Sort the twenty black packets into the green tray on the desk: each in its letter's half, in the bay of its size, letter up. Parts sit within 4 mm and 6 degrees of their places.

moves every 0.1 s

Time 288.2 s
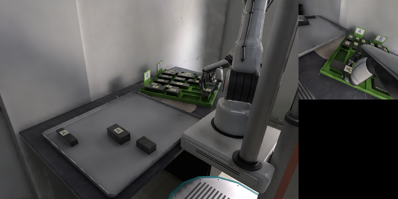C527 R583629524486594469409500542018t523540676i522594677m509564589r486561580l469559572e597500464

R500500500501499500500
R500501500501498500500
R500503499500498500500
R500504499
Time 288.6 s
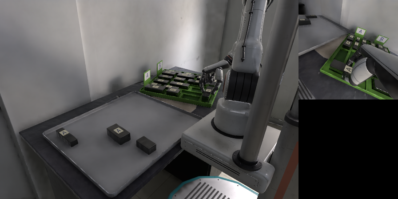C527 R583631524487594469408500540018t523540676i522594677m509564589r486561580l469559572e598501465

R500505500
R499505500
R499505499t502535488
R500504499
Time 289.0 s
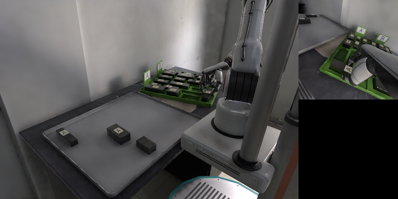C527 R583633524487594469408500540018t523540676i522594677m509564589r486561580l469559572e598502466

R500503499
hold
R500499499
hold
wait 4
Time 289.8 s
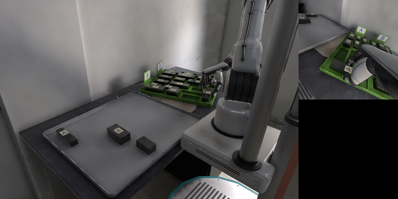C527 R583633524487594469408500540018t522540676i522594677m509564589r486561580l469559572e598502467

R498499500t502532490i505468489
R497500500t501515496i502485496
Rt501500500i499500500
R499499500t500499500i500501500
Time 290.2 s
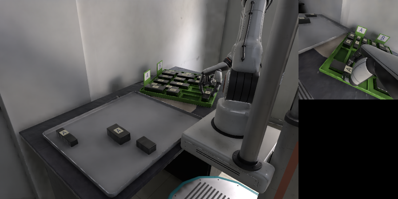C527 R583633524487594469408500540021t523538676i522595678m509564589r486561580l469559572e598502467

R499496500t500499500i500502500
R499492499501499500500t500499500i501502500
R498485498501497499500t500498500i500503500
R494480496502495499500
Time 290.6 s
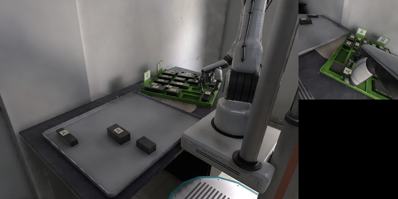C527 R582629524489595470407500537024t523536676i522598678m509564589r486561580l469559572e597501465

R484479491503493499500t500496500i500501500m500499503r500499502l500499502
R473481484503492499500t499497500m500498509r500496505l500498505
R461487477503490499500t499498500i499500500m500497511r500499507
R451493472504489499500t499500500m500499510r500500506l501498507
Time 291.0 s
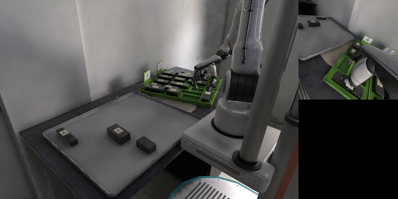C527 R569622517494597474403501524026t522533676i522599678m509561599r486559585l469557577e590495455

R444497469504489499500m500500507r500499504l501500505
R442498467504489500500m500500503r500500503l500500504
R441499466504489501500m500501503r500500503l500500502
R440500466504489501500r500500503l500500502
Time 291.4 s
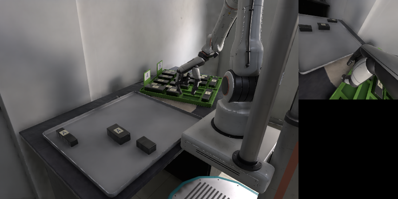C527 R544622503500598480400502507026t521533676i521600678m509561604r486559590l469556582e581491444

R439500466504489501500m500501502r500500503l501500502
R441499466505490502500r500499502l501500502
R440499465505490503500r500499502l501499501
R443499466504490503500l501499501
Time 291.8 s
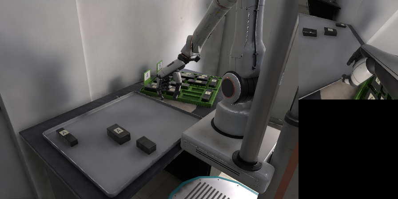C527 R518622489504599487400502491026t521533676i521600678m509562605r486558593l470556584e577489435

R442499467504489503500r500499501
R441499467504489503500
R441500467504489503500
R441500466504489504500
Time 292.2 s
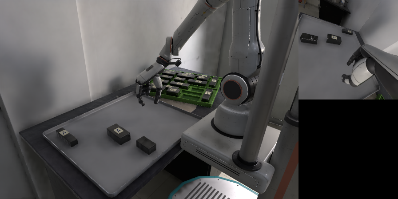C527 R493622475505600495404503474026t521533676i521600678m509562605r486557594l470556585e572489434

R441499466504490504500
R443499467504490504500
R442499467503489505500
R442499467503489505500
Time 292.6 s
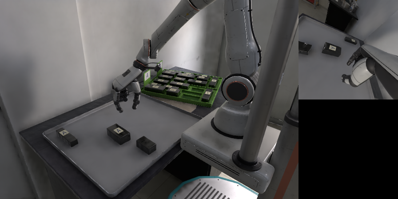C527 R467622461502600501409503458026t521533676i521600678m509562605r486557594l470556585e562491435

R443499468503490505500
R441499467503489505500
R442499468503489505500
R440499466503489505500
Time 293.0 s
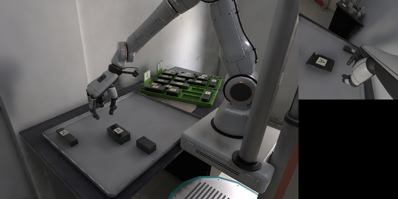C527 R442622447498600507417502444026t521533676i521600678m509562605r486557594l470556585e548496436

R441499466503489505500
R442500467503489505500
R445501469503489505500
R449502471502490505500
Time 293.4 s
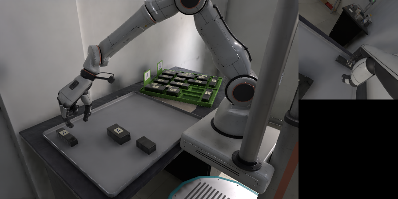C527 R417623433493599511428503431026t521533676i521600678m509562605r486557594l470556585e531504434

R460504478501492505500
R471506484501493505500
R483506491501495504500
R492505496
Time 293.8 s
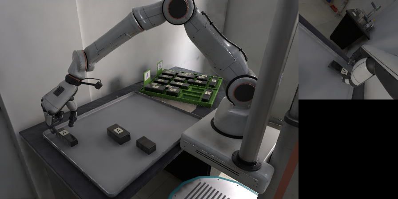C527 R406626427488598513434502425026t521533676i521600678m509562605r486557594l470556585e522512432

R498502500
hold
hold
hold
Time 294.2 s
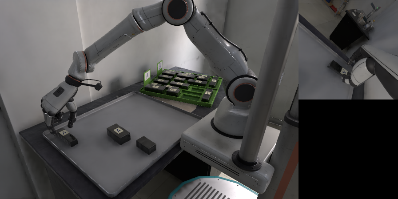C527 R405626427487598513434501425026t521533676i521600678m509562605r486557594l470556585e521512432

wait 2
R502499501
hold
R502498500
hold
